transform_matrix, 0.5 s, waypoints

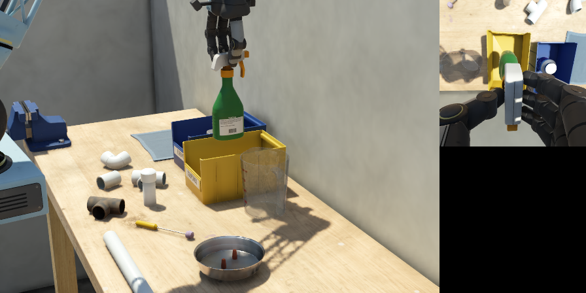R 741 177 362, 1 8 -100, 13 99 8, 18, tips 0 -22 175, 30 19 178, 0 20 177, -30 20 177. Camera -148 -1385 776, 45 82 -34, 87 -49 -2
matrix: -0.991 0.134 0.011 0.741 0.134 0.988 0.079 0.177 -0.001 0.080 -0.997 0.362; gripper: 0.018; thumb: 0.000 -0.022 0.175; index: 0.030 0.019 0.178; middle: 0.000 0.020 0.177; ring: -0.030 0.020 0.177

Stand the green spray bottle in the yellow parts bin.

matrix: -0.991 0.133 0.011 0.740 0.134 0.988 0.079 0.178 0.000 0.079 -0.997 0.314; gripper: 0.003; thumb: 0.000 0.002 0.164; index: 0.030 0.006 0.173; middle: 0.000 0.008 0.173; ring: -0.030 0.007 0.173
